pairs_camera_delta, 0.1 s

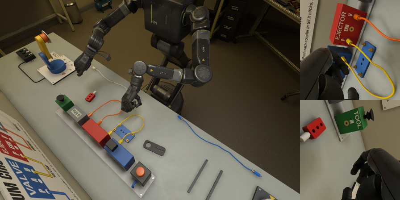R -424 -176 967, -45 32 83, -42 75 -52, 15, tips 18 26 107, 17 68 108, 6 43 74, -10 40 66, -21 39 59. L -84 53 803, 30 83 47, 82 -48 32, 15, tips 17 -26 107, 17 -69 108, 6 -44 74, -10 -40 66, -22 -39 60. Base. Camera 796, -1 -57 -82

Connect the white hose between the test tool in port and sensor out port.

R: position x=+0 y=+3 z=-1 rotation rx=+0.1 ry=+0.0 rz=-0.1 grip=-1 index index_x=+0 index_y=+0 index_z=+0 middle middle_x=+0 middle_y=+0 middle_z=+0 ring ring_x=+0 ring_y=+0 ring_z=+0 little little_x=+1 little_y=+0 little_z=-1 | L: position x=-1 y=+2 z=+0 rotation rx=+0.1 ry=+0.0 rz=+0.0 grip=+1 thumb thumb_x=+0 thumb_y=+1 thumb_z=+0 index index_x=+0 index_y=+0 index_z=+0 middle middle_x=+0 middle_y=+0 middle_z=+0 ring ring_x=+0 ring_y=+0 ring_z=+0 little little_x=+1 little_y=-1 little_z=+0 | base forward=-47 left=-31 turn_left=+0.0
